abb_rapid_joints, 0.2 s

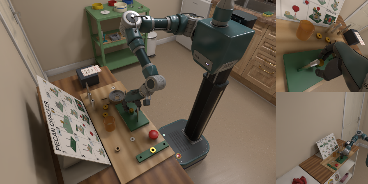R joints 99 13 -119 108 -117 89 -40, 495 3 54, 1 0 -100, 77 -64 0, 33, tips 14 23 124, 24 71 125, 6 70 125, -10 41 61, -22 40 56. Torso joints 720. Base. Camera 729 528 746, -32 -64 -70, -90 44 2
MoveAbsJ [98.7,12.9,-119.1,107.7,-116.9,88.6,-40.5], vmax, fine, tool0;
g_MoveTo 33.1;
Set_thumb [14.2,22.7,124.3];
Set_index [23.8,71.3,125.5];
Set_middle [6.4,70.4,125.4];
Set_ring [-10.2,40.9,60.9];
Set_little [-21.7,40.2,55.5];
Set_torso [720.3];
Set_base [0.0,0.0,0.0];

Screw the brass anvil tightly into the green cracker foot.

MoveAbsJ [101.0,19.6,-122.5,115.3,-129.5,75.5,-57.9], vmax, fine, tool0;
g_MoveTo 32.9;
Set_thumb [14.3,23.0,124.3];
Set_index [23.5,71.0,125.5];
Set_middle [6.4,70.3,125.6];
Set_ring [-10.2,38.9,63.8];
Set_little [-21.8,39.7,57.4];
Set_base [-0.1,0.0,0.0];
